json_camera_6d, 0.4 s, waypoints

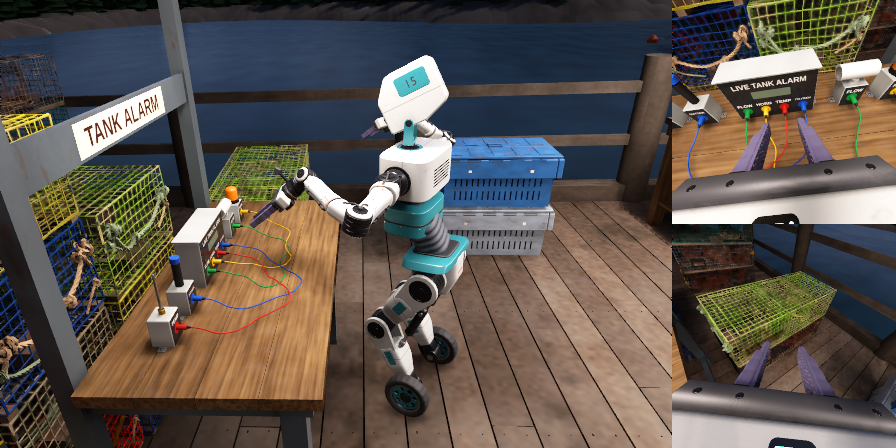R 166 -461 2434, -55 28 79, 72 -32 61, 50. L -297 -13 1742, -75 58 32, 4 -43 90, 50. Base. Camera 912, -4 -90 -43
{"right": {"position": [0.166, -0.461, 2.434], "rotation": [-0.429, -0.903, 0.026, 0.719, -0.324, 0.615], "gripper": 0.050}, "left": {"position": [-0.297, -0.013, 1.742], "rotation": [-0.662, -0.687, -0.300, 0.043, -0.434, 0.900], "gripper": 0.050}, "base": [0.000, 0.000, 0.000]}

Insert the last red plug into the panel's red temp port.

{"right": {"position": [0.166, -0.461, 2.434], "rotation": [-0.429, -0.903, 0.026, 0.719, -0.324, 0.615], "gripper": 0.050}, "left": {"position": [-0.294, -0.014, 1.741], "rotation": [-0.665, -0.685, -0.299, 0.043, -0.434, 0.900], "gripper": 0.050}, "base": [0.000, 0.000, 0.000]}
